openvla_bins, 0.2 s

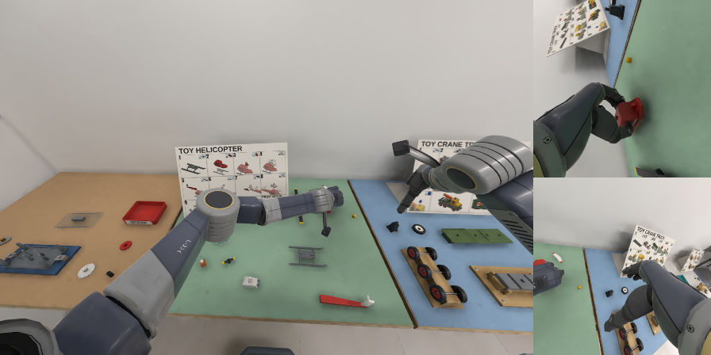R 383 48 484, -1 66 75, 65 -56 51, 96, tips 15 -12 123, 21 106 124, 4 106 125, -13 107 122, -28 104 102. L 248 101 753, -10 13 99, -99 10 -12, 35, tips 16 -21 124, 24 -71 125, 6 -71 125, -10 -40 62, -21 -40 56. Base. Camera 601, 0 -77 -64

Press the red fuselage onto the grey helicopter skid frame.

128 128 128 128 128 128 255 128 128 128 128 128 128 128 128 128 128 128 128 128 128 128 128 128 128 128 128 128 53 128 128 128 128 128 128 128 128 128 128 128 126 128 128 126 128 128 128
